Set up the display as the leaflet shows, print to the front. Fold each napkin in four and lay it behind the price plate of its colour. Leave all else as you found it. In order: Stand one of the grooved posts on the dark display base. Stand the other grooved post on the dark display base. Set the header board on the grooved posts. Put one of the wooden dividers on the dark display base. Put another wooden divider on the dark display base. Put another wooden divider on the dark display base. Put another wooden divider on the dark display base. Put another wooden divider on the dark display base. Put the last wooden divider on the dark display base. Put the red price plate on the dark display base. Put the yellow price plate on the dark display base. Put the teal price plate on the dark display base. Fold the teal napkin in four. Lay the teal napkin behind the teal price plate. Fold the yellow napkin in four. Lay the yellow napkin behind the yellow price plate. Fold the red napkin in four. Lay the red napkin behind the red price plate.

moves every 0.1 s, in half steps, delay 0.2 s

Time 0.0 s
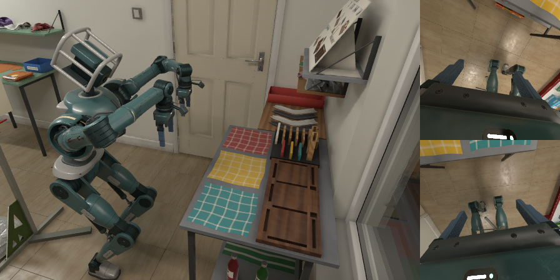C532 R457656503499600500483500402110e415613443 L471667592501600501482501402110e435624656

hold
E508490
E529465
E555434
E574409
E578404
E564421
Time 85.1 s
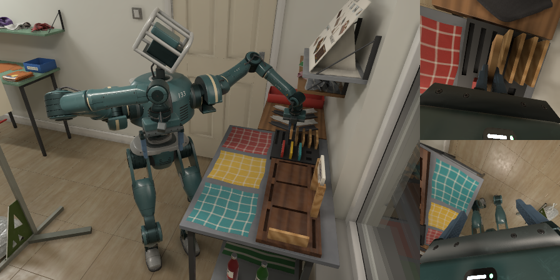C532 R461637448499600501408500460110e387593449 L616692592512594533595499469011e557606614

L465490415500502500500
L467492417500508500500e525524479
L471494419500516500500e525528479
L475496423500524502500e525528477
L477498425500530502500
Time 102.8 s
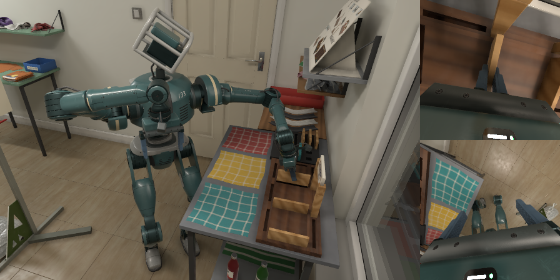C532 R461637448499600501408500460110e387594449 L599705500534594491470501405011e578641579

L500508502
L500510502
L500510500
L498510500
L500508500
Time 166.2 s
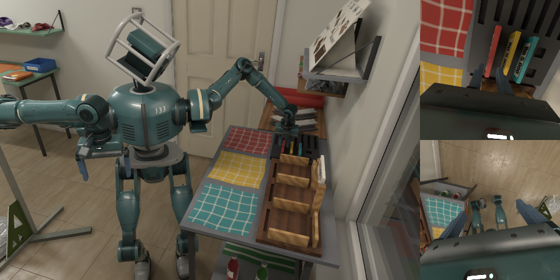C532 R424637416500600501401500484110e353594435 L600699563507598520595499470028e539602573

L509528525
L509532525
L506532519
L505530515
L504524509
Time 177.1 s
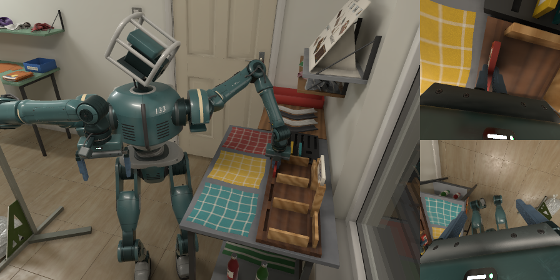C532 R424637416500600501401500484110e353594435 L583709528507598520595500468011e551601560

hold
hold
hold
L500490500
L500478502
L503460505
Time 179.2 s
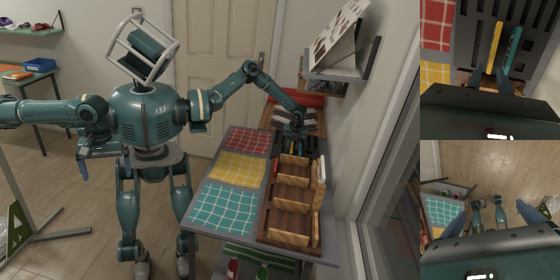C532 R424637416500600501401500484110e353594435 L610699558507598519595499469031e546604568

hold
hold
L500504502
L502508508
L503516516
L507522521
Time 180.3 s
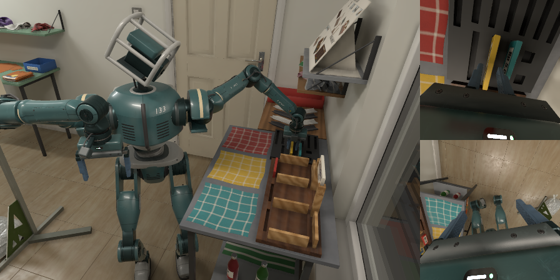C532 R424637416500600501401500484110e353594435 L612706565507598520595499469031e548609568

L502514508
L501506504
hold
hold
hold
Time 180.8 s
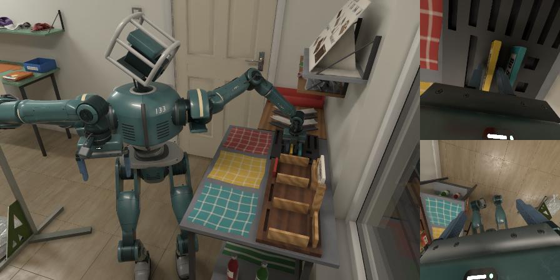C532 R424637416500600501401500484110e353594435 L613711567507598520595499469031e549613567

L500500500500500500469
hold
hold
hold
hold
hold
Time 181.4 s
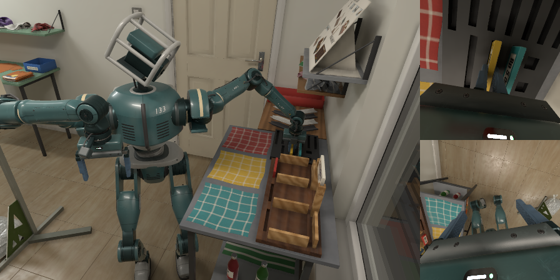C532 R424637416500600501401500484110e353594435 L613711567507598520595499469011e549613567

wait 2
L500494500
L500486500e491498508
L500474500
L500466500
L500458500
L498456500
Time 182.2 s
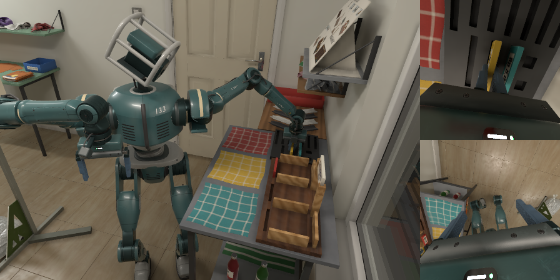C532 R424637416500600501401500484110e353594435 L613708567507598520595499469011e548612568

L498454502
L496456501
L496458501
L498460500
L500470500
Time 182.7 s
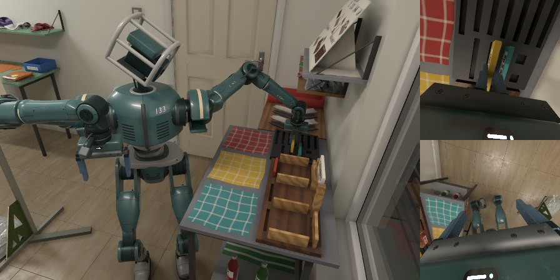C532 R424637416500600501401500484110e353594435 L612696567507598520595499469011e545606569

L498482500
L500492500
hold
hold
hold
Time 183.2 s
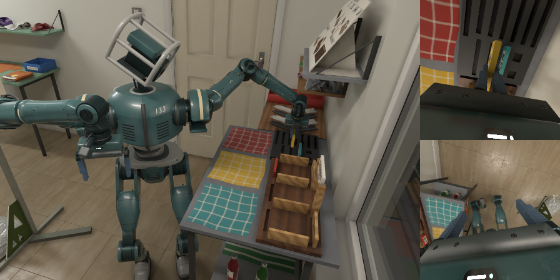C532 R424637416500600501401500484110e353594435 L612690567507598520595499469011e542602570

L492500493
L486500483
L474498465
L463498451e488480501
L455498440e487478499
L452498439
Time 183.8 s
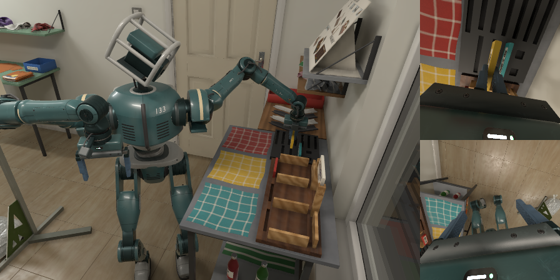C532 R424637416500600501401500484110e353594435 L609690563507598520595499469011e542600570

L452498437
L452498437
L452498437
L452498439500500502500
L455498434e507490486
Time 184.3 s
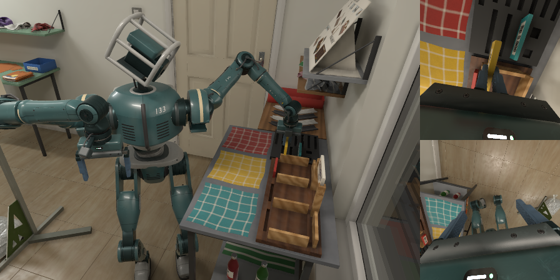C532 R424637416500600501401500484110e353594435 L597689547508598520595499469011e539594568

L459500431e513496485
L467500429e519498482
L470500427e525502474
L472500424e529506473
L472502426e531510471
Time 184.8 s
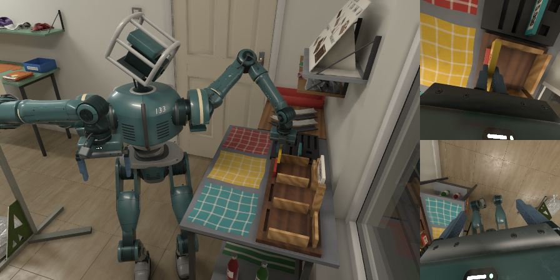C532 R424637416500600501401500484110e353594435 L586689530508598520595499469011e541591564

L472502426e532512469
L472502426e534516466
L472500424e536522466
L472500426
L472500426
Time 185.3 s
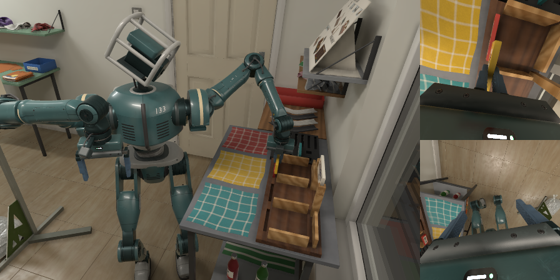C532 R424637416500600501401500484110e353594435 L579689510508598520595499469011e550593556

L475504430500500502500
L479520441
L485536458
L492552479
L496560493500500498500
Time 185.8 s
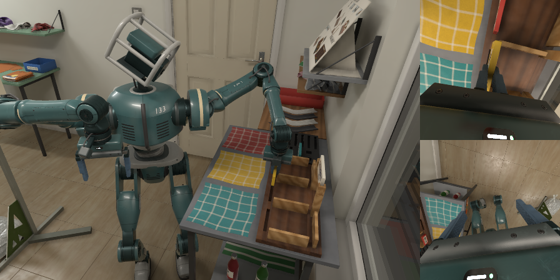C532 R424637416500600501401500484110e353594435 L572691491507598520595500469011e559601546

L500552498
L500534500
L500514500
hold
L500500500
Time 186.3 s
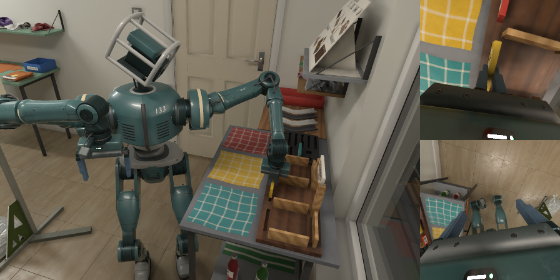C532 R424637416500600501401500484110e353594435 L571704488508598519595499469011e564608540

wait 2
L502504498
L502506498
L502508498
L500510500
L500510500
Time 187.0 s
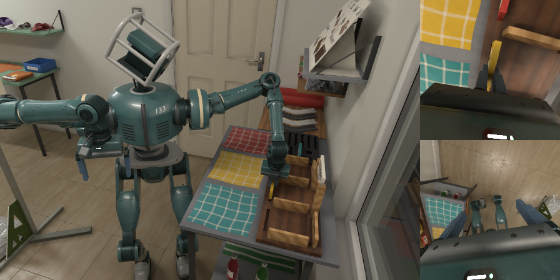C532 R424637416500600501401500484110e353594435 L571705488508598519595499468011e564608539

L500510500
L500508498
L500508498
L500510500
L500510502
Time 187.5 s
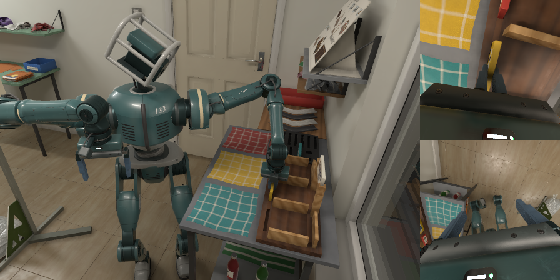C532 R424637416500600501401500484110e353594435 L571708488508598519595499468011e565610538

L500510500
L500508500
L500508500
L500510500
L500510500
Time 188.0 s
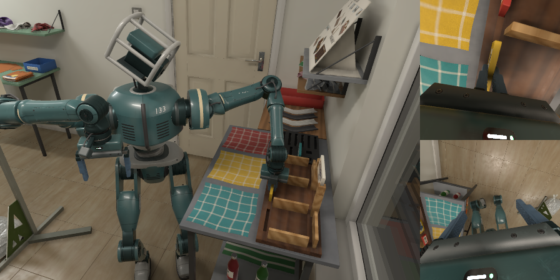C532 R424637416500600501401500484110e353594435 L571710488508598519595499468011e566611537

L500510500
L500500500
hold
hold
hold
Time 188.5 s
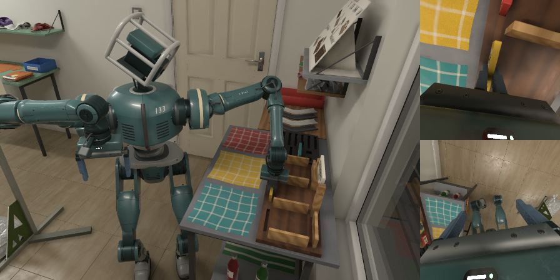C532 R424637416500600501401500484110e353594435 L571711488508598519595499468011e566611537

hold
hold
L500500500500500500517
hold
hold
hold
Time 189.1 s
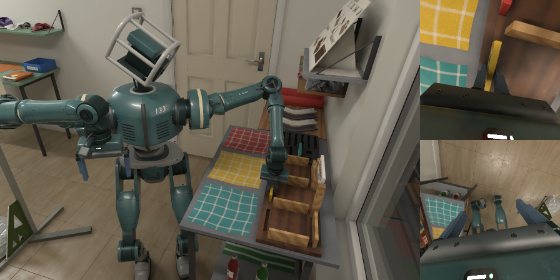C532 R424637416500600501401500484110e353594435 L571711488508598519595499468021e566611537

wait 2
L500490500
L500476502
L503456503
L504442509500500502503
L510444520
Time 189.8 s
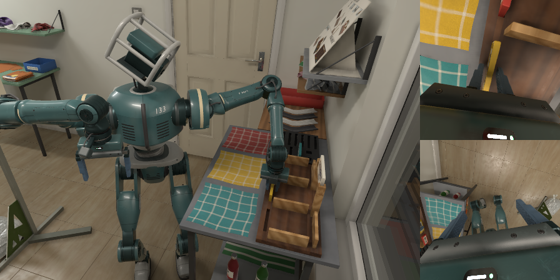C532 R424637416500600501401500484110e353594435 L571709488508598519595499468028e565610538

L519454533
L530472547500500500500
L539486557
L542494565
L545496566
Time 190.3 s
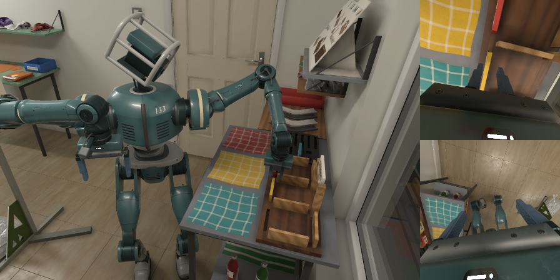C532 R424637416500600501401500484110e353594435 L575697495507598519595500468031e559600545

L545496568
L545496568
L543496567e481494526
L543496567
L543496567
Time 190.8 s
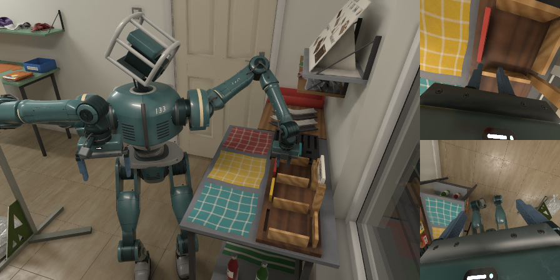C532 R424637416500600501401500484110e353594435 L587695512507598520595500468031e553594552

L545496568
L545498566
L546500564
L550502563
L552506561500500498500
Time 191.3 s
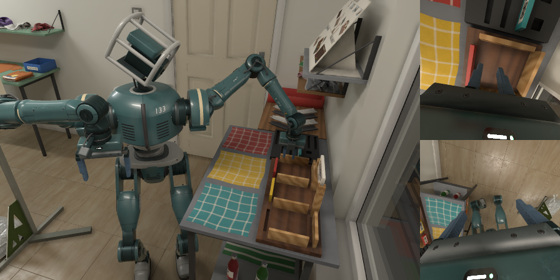C532 R424637416500600501401500484110e353594435 L598694530506598520595500468031e549594557

L553510558
L555512556
L555514556
L553516556
L544526554
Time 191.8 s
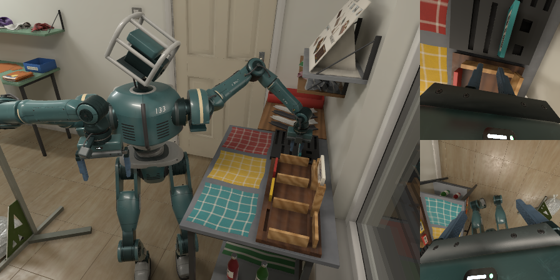C532 R424637416500600501401500484110e353594435 L611696546507598520595500468031e551600559

L536536552
L526546546
L518552537e512546499
L509544525
L505530513
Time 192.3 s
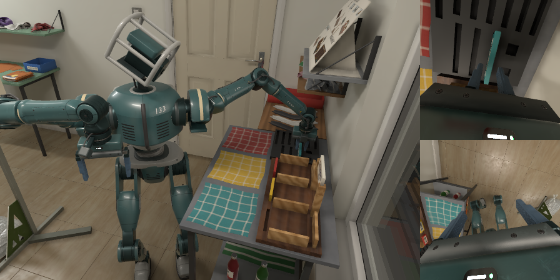C532 R424637416500600501401500484110e353594435 L622704560506598520595500469031e556610558

L501512506
hold
hold
L500500500
L500500500500500498469
